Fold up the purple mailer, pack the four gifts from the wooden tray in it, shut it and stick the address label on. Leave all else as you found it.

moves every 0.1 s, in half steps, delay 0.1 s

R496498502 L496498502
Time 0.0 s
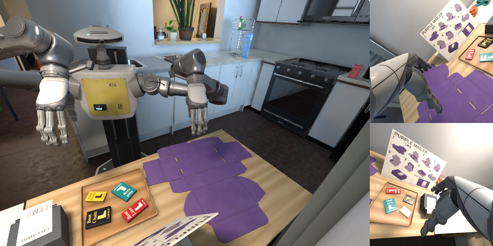C532 R415575355500600500519500402104t509490633i525612635m507613635r489613631e324541374 L509587388500600500482500598104t509510633i525388635m506387635r489387631e549589469

R496496502 L498494501
R498488501e502494499 L498488501e499492498
R498480501e502484499 L497478504e499482498
R497470504e502472499 L497470504e499474498
R497462504e501466497 L497460504e499466498
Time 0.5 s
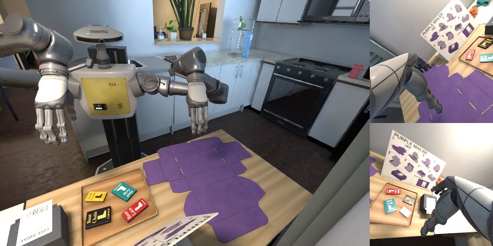C532 R415573355500600500519500402104t509490633i525612635m507613635r489613631e324540374 L509585388500600500482500598104t509510633i525388635m506387635r489387631e549587469

R496452502e502458499 L496452502e500458496
R498446501e503454501 L496444502e499450494
R496446502e503456501 L498446501e499452494
R497452504e502460499 L498452501e500458496
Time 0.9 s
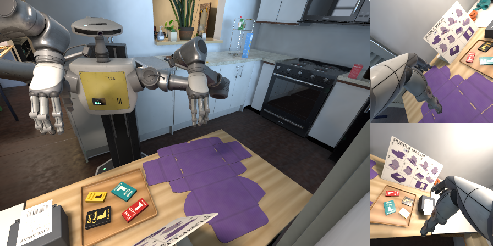C532 R415564355500600500519500402104t509490633i525612635m507613635r489613631e324531374 L509576388500600500482500598104t509510633i525388635m506387635r489387631e549578469

R496460502e501464497 L496460502e499462498
R498460501e501462497 L496460502e499462498
R496456502e502460499 L497456504e499460498
R497456504e502460499 L497456504e499460498
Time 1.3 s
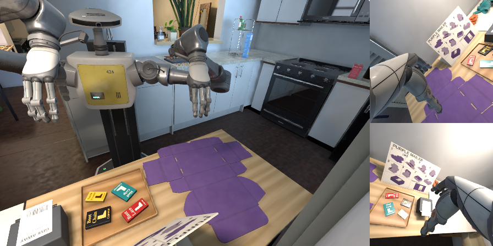C532 R415555355500600500519500402104t509490633i525612635m507613635r489613631e325522374 L509567388500600500482500598104t509510633i525388635m506387635r489387631e549569469

R497458504e502462499 L497456504e499460498
R496460502e501462497 L498458501e498462496
R496456502e501460497 L498454501e500458496
R496452502e502456499 L496452502e500456496
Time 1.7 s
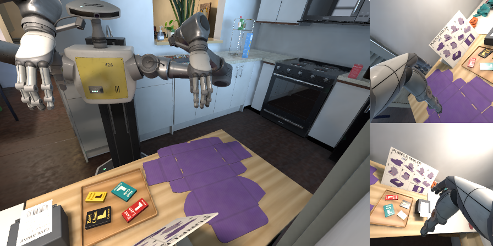C532 R415547355500600500519500402104t509490633i525612635m507613635r489613631e325514374 L509558388500600500482500598104t509510633i525388635m506387635r489387631e549561469

R496454502e502458499 L496454502e499458498
R496454502e502458499 L497454504e499458498
R498456501e504460498 L497454504e499458498
R499458503e504460498 L496456502e499460498
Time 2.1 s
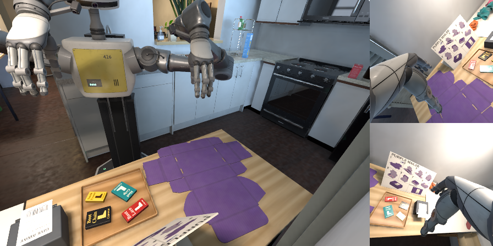C532 R415538355500600500519500402104t509490633i525612635m507613635r489613631e324505374 L509549388500600500482500598104t509510633i525388635m506387635r489387631e549552469

R497458504e502460499 L496456502e500460496
R496458502e501462497 L496458502e500462496
R496454502e502460499 L497454504e500458496
R496456502e502462499 L496456502e499460498
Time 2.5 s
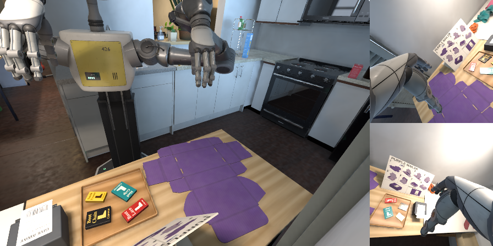C532 R415529355500600500519500402104t509490633i525612635m507613635r489613631e324496374 L509540388500600500482500598104t509510633i525388635m506387635r489387631e549543469

R496458502e502462499 L498458501e499462498
R496460502e501462497 L499458503e498462496
R496454502e502458499 L497452504e500458496
R497456504e502460499 L496456502e500460496
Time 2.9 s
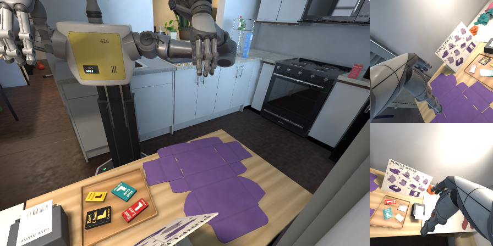C532 R415521355500600500519500402104t509490633i525612635m507613635r489613631e324487374 L509532388500600500482500598104t509510633i525388635m506387635r489387631e549535469

R497456504e504462498 L496458502e500460496
R497462504e503464496 L496460502e499464498
R496468502e500466496 L497466504e500466500
R496478502e500476496 L497478504e500478500
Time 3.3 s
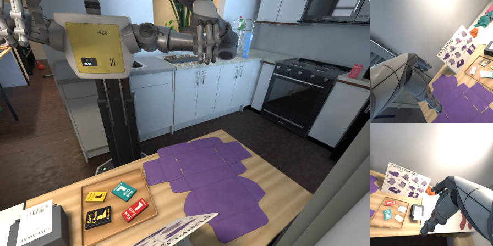C532 R415512355500600500519500402104t509490633i525612635m507613635r489613631e325479374 L509523388500600500482500598104t509510633i525388635m506387635r489387631e549526469

R496486502 L496486502
L496494502
hold
hold
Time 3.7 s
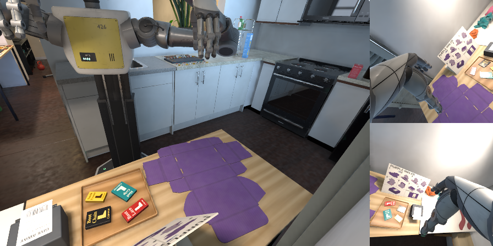C532 R415510355500600500519500402104t509490633i525612635m507613635r489613631e324476374 L509521388500600500482500598104t509510633i525388635m506387635r489387631e549523469

hold
hold
B499503503
B495512512
B489524524
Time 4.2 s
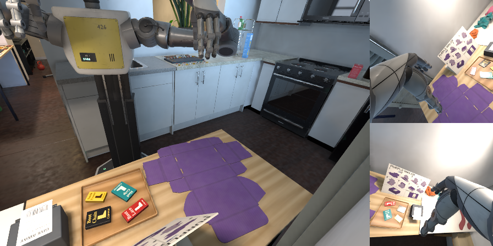C532 R415509355500600500519500402104t509490633i525612635m507613635r489613631e325475374 L509521388500600500481500598104t509510633i525388635m506387635r489387631e549523470

B483535535
B478545545
B475552553
B472557558
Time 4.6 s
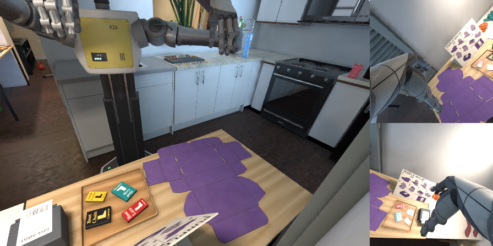C532 R438510366500600500528500404104t509490633i525612635m507613635r489613631e348475377 L529521407500600500472500596104t509510633i525388635m506387635r489387631e562523493

B471558560
B471557560
B474554556
B477549550
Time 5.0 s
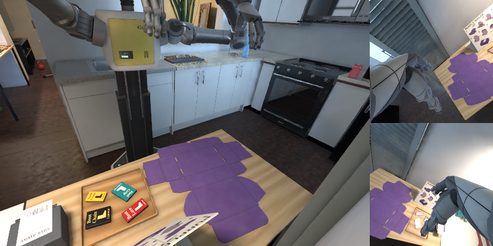C532 R480509393500600500543500410104t509490633i525612635m507613635r489613631e388475387 L563521448499600500457500590104t509510633i525388635m506387635r489387631e580523537

B481540541
B486529530
B492517517
hold
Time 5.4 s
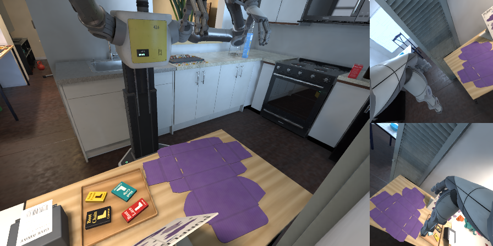C532 R507509416499600499554500416104t509490633i525612635m507613635r489613631e415476399 L583521481499600500446500584104t509510633i525388635m506387635r489387631e588523570

hold
hold
hold
hold
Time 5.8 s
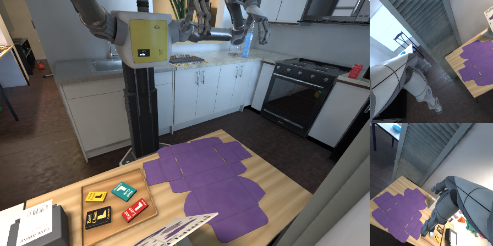C532 R507510416500600500555500416104t509490633i525612635m507613635r489613631e417476400 L582520482500600500446500584104t509510633i525388635m506387635r489387631e589523573

hold
hold
hold
hold
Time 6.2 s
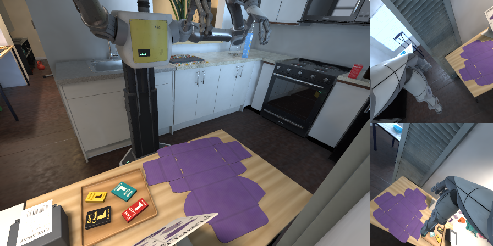C532 R509509418500600500555500416104t509490633i525612635m507613635r489613631e418475400 L584521484499600500445500584104t509510633i525388635m506387635r489387631e589523574

hold
hold
R499500507502500499500
R502504512507502496500
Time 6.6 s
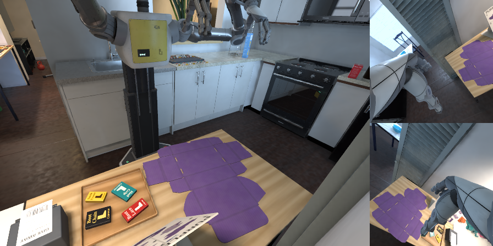C532 R508509417500600500555500416104t509490633i525612635m507613635r489613631e418475400 L583521483500600500446500584104t509510633i525388635m506387635r489387631e589523574

R506512520516504492500e502514495
R511520528526504489500e501518493
R514524540537508485500e499526489
R519526553549512481500e500534487
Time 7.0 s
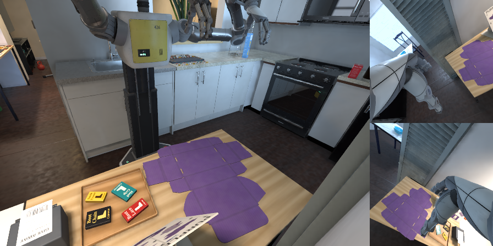C532 R510512421505599510553506416104t509490633i525612635m507613635r489613631e418477399 L583521483500600500446500584104t509510633i525388635m506387635r489387631e589523574

R524522566561518479500e499542485
R528518574573524479500e498548483
R529506580584530480500e497556481
R531492579597536482500e494562480
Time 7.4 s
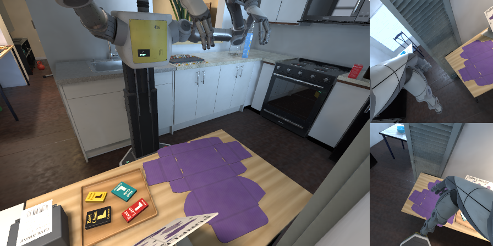C532 R517516436521586546546533417104t509490633i525612635m506613635r489613631e418485397 L583521483500600500446500584104t509510633i525388635m506387635r489387631e589523574

R531476572609544487500e492570481
R533460557620552495500e491576482
R535446536632558505500e489582483
R538438507643562512500e485588485
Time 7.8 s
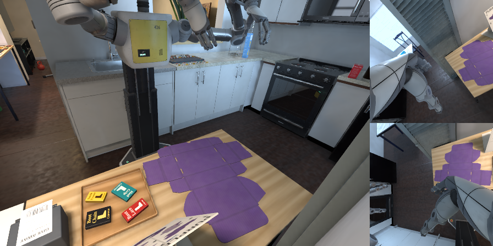C532 R525510452547534581529581449104t509490633i525612635m506613635r489613631e416497393 L583521483500600500446500584104t509510633i525388635m506387635r489387631e589523574

R540438469653566523500e483590489
R540448431660566533500e479594491
R541468394668564539500e479596495
R539500364678562545500e475604500
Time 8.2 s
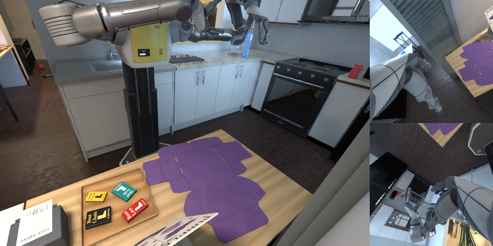C532 R535496446581470550510592538104t509490633i525612635m506613635r489613631e413512391 L583521483500600500446500584104t509510633i525388635m506387635r489387631e589523574

R531538341683560550500
R520582329686556551500
R506626329686556548500
R490668340688558547500
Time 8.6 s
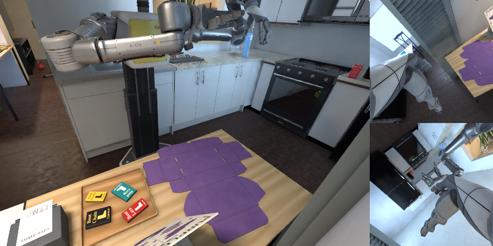C532 R543503412596490476524498597104t509490633i525612635m506613635r489613631e407530391 L583521483500600500446500584104t509510633i525388635m506387635r489387631e589523574

R471700361685560544500
R455728386682564544500e465596528
R437742416672570542500e464586530
R422734435641574543500e469576530
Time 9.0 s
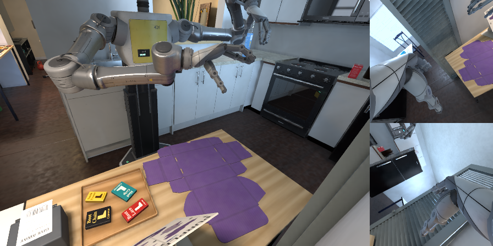C532 R539544383574562475566427516104t509490633i525612635m506613635r489613631e399548395 L583521483500600500446500584104t509510633i525388635m506387635r489387631e589523574

R411698443591570547500e478562527
R406656448549560549500e487548523
R402628457529550550500e492538520
R399612468523544551500e496534518
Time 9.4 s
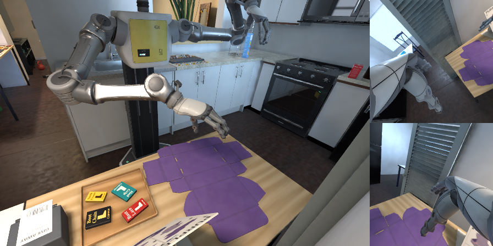C532 R521587371546589504571466438104t509490633i525612635m506613635r489613631e393561401 L583521483500600500446500584104t509510633i525388635m506387635r489387631e589523574

R399598481521538548500e498530517
R402586491519532544500e498528517
R408574502520528542500e499524514
R415560507518524538500e501520511
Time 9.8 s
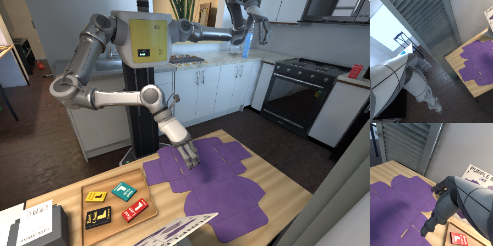C532 R500608367517598510556499417104t509490633i525612635m506613635r489613631e391568404 L583521483500600500446500584104t509510633i525388635m506387635r489387631e589523574

R424550511515520533500e501518511
R436538512512516527500e501514511
R449528511510512522500e504510507
R464518508507508517500e505506504
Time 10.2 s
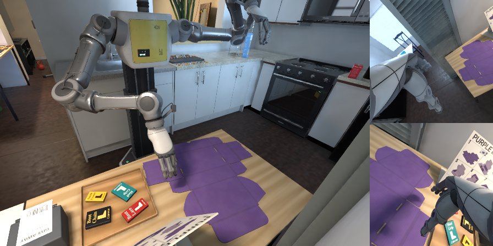C532 R484619369498598521541520411104t509490633i525612635m506613635r489613631e389572407 L583521483500600500446500584104t509510633i525388635m506387635r489387631e589523574

R476510506504504512500e505504502
hold
R495500503
L496498502
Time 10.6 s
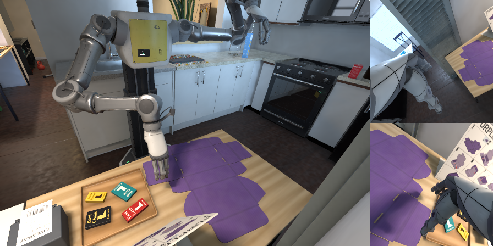C532 R479622370491597524535526410104t509490633i525612635m506613635r489613631e389573408 L583521483500600500446500584104t509510633i525388635m506387635r489387631e589523574

hold
hold
R497498499
hold
R496496500
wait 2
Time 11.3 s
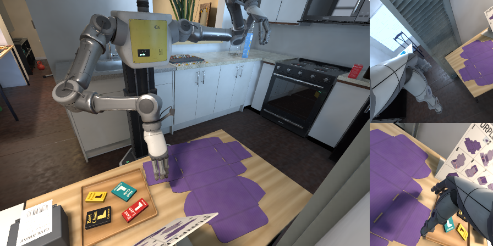C532 R479622370490597524536526410104t509490633i525612635m506613635r489613631e389573408 L583521483500600500446500584104t509510633i525388635m506387635r489387631e589523574

hold
Rt500502501i500498501m500497500r500498500 L497536472503502501500t500498501i500502501m500502500r500503500e501490497
Rt501506501i500494501m500494500r500494500 L495576444505504502500t501494501i500506501m500506500r500506500e505512479
Rt501508500i500491500m500491500r500491500 L494598429506506503500t501491500i500509500m500509500r500509500
Rt502510500i500492499m500490500r500490500 L492600425505506504500t502490500i500508499m500511500r500510500
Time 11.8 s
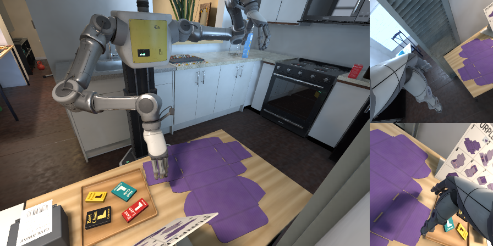C532 R479622370490597524536526410100t509493634i525608636m506610635r489611631e389573408 L583528478499600502447497585101t509507634i525391636m506390635r489390631e589523572

Rt502510500m500489500r500490500 L492600425504506503500t502490500m500511500r500510500
Rt502510500i500495499m500489500r500489500 L491598428505506502500t502490500i500505499m500511500r500510500
Rt501505500i500495500m500495500r500495500 L489598429505506502500t501495500i500505500m500505500r500505500
Rt501504500i500494500m500495500r500495500 L491598428505506502500t501496500i500506500m500504500r500505500
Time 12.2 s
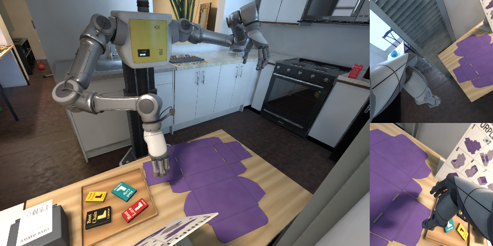C532 R479622370490597524536526410076t511505634i525599635m506596635r489597631e389573408 L582548463496600507450492586076t511494634i525401635m506404635r489403631e590535560

Rt500501500i500499500m500499500 L493598427504506503500t500499500i500501500m500501500
Rt500507500i500496500m500497500 L493600427504506503500t500493500i500504500m500503500
Rt500501500i500498500m500499500 L493600427505506502500t500499500i500502500m500501500
Rt500504500i500497500m500498500 L493598427505506502500t500496500i500503500m500502500e470566427
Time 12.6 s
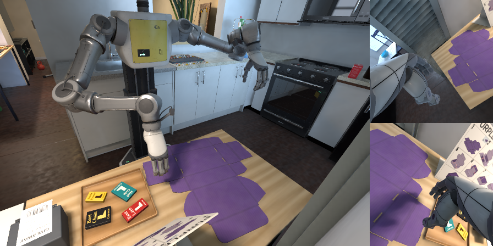C532 R479622370490597524536526410068t512510634i525595635m506592635r489593631e389573408 L581568448494599512454487588068t512490634i525405635m506407635r489407631e587546547

Rt500498500m501500500 L493598427505506502500t500502500m501500500e464566428
Rt500499500m500501500 L491600428504506503500m501500500e463556431
Rm500501500 L494598429503506501500m500499500
L494600429505506502500m499500500
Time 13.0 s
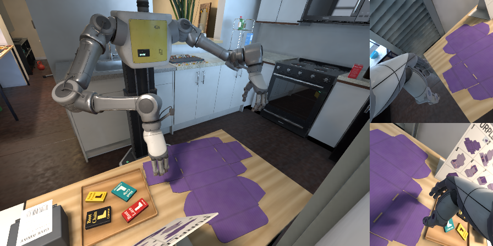C532 R479622370490597524536526410065t512511634i525592635m507591635r489592631e389573408 L580589434492598517458481589065t512489634i525408635m507409635r489408631e581558533

L494600429505504502500
L493598427504504500500
L491598428503506501500
L494590433503506501500
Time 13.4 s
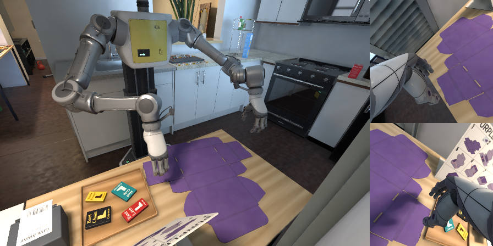C532 R479622370490597524536526410065t512511634i525592635m507592635r489592631e389573408 L579609419490597522462476589065t512490634i525408635m506408635r489408631e574564519

L496558459
L496522484499502498500
hold
hold
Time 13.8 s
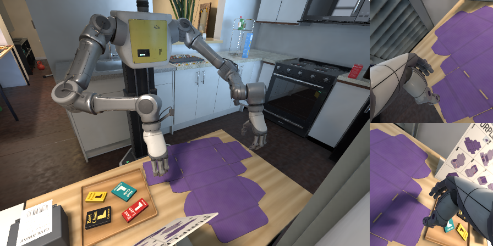C532 R479622370490597524536526410065t512511634i525592635m507592635r489592631e389573408 L579622409490596525465473590065t512490634i525408635m506408635r489408631e567567509

hold
hold
hold
hold
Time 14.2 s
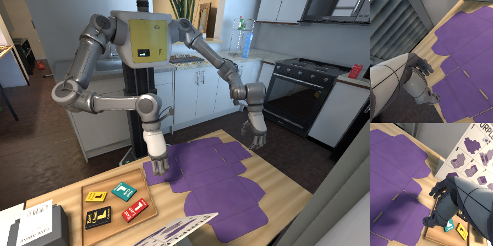C532 R478622370490597524536526410065t512511634i525592635m507592635r489592631e389573408 L579622410491597524465474590065t512490634i525408635m506408635r489408631e567567509

R500498504
L500496504
R500498504
hold
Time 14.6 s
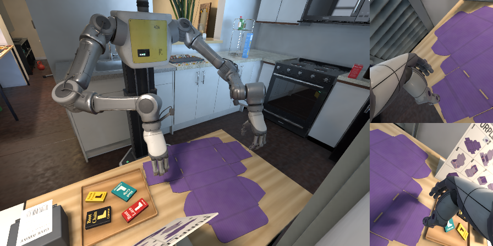C532 R479622370490597524536526410065t512511634i525592635m507592635r489592631e389573408 L579622410491597524465474590065t512490634i525408635m506408635r489408631e567567509

hold
hold
R499536503 L499536503
R500574504500502500500 L499572503
R500590504 L499590503
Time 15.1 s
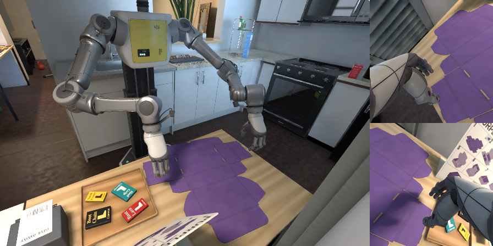C532 R479627371490597524536526410065t512510634i525592635m507592635r489592631e389574408 L579626410491596525465474590065t512490634i525408635m506408635r489408631e567567509

R502578504 L500576500
R498560505 L497560504
R498542508 L498542508
R494524514 L494524514
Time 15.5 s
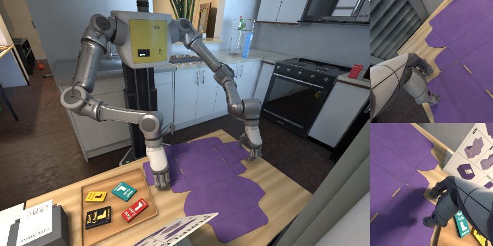C532 R479641371490596525535526410065t512510634i525592635m507592635r489592631e391580413 L579641410490596525465473590065t512490634i525408635m506408635r489408631e561573507

R490512524 L490510524
R486508533 L487504534e512510530
R484508538 L484504542
R483508545503498501500e480508509 L483504552501498502500
